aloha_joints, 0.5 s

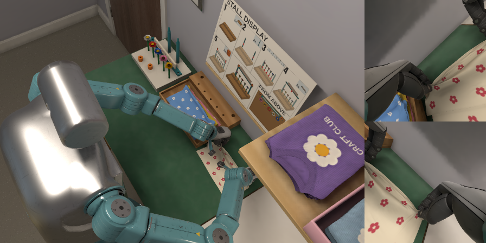R joints 64 40 -82 80 35 -48 58, 592 -247 29, 0 0 -100, 100 0 0, 0, tips 14 34 123, 21 45 124, 5 44 124. L joints 66 -9 -84 44 25 -57 70, 593 -51 22, 0 0 -100, -100 0 0, 0, tips 17 -42 123, 22 -55 126, 4 -51 124. Torso joints 314. Base. Camera 64 -550 1399, 28 42 -86, 85 -53 2
[1.144, -0.150, -1.468, 0.767, 0.435, -0.998, 1.216, 0.00, 0.017, -0.042, 0.123, 0.022, -0.055, 0.126, 0.004, -0.051, 0.124, 1.115, 0.702, -1.436, 1.388, 0.606, -0.831, 1.020, 0.00, 0.014, 0.034, 0.123, 0.021, 0.045, 0.124, 0.005, 0.044, 0.124, 0.314, 0.000, 0.000, 0.000]

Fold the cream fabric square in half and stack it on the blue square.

[1.138, -0.160, -1.469, 0.741, 0.430, -0.981, 1.215, 0.00, 0.020, -0.072, 0.107, 0.019, -0.032, 0.114, 0.005, -0.043, 0.119, 1.113, 0.700, -1.435, 1.386, 0.605, -0.829, 1.020, 0.00, 0.019, 0.067, 0.108, 0.018, 0.025, 0.112, 0.005, 0.034, 0.118, 0.314, 0.000, 0.000, 0.000]
